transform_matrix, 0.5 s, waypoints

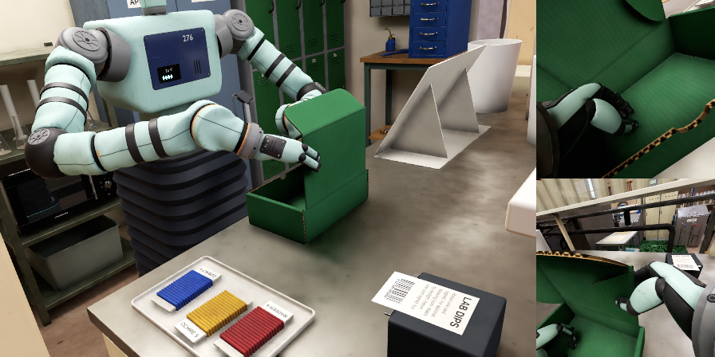R 545 -77 167, -1 79 -61, 100 1 -1, 6, tips 11 30 103, 18 48 104, 3 49 103. L 463 59 16, 6 -20 -98, -100 -1 -6, 11, tips 13 -27 104, 18 -51 106, 4 -51 105. Base. Camera 1008 -653 456, -65 65 -39, 73 68 -9
right matrix: 0.004 1.000 -0.015 0.545 0.615 0.009 0.789 -0.077 0.789 -0.013 -0.614 0.167; gripper: 0.006; thumb: 0.011 0.030 0.103; index: 0.018 0.048 0.104; middle: 0.003 0.049 0.103
left matrix: -0.005 -0.998 0.063 0.463 -0.979 -0.008 -0.203 0.059 0.204 -0.062 -0.977 0.016; gripper: 0.011; thumb: 0.013 -0.027 0.104; index: 0.018 -0.051 0.106; middle: 0.004 -0.051 0.105
base: 0.000 0.000 0.000

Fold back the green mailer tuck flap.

right matrix: 0.005 1.000 -0.016 0.546 0.616 0.009 0.788 -0.112 0.788 -0.014 -0.616 0.166; gripper: 0.021; thumb: 0.012 0.024 0.104; index: 0.017 0.056 0.105; middle: 0.003 0.055 0.105
left matrix: -0.004 -0.999 0.053 0.462 -0.979 -0.007 -0.206 0.058 0.206 -0.052 -0.977 0.009; gripper: 0.017; thumb: 0.012 -0.027 0.105; index: 0.018 -0.050 0.106; middle: 0.003 -0.062 0.110
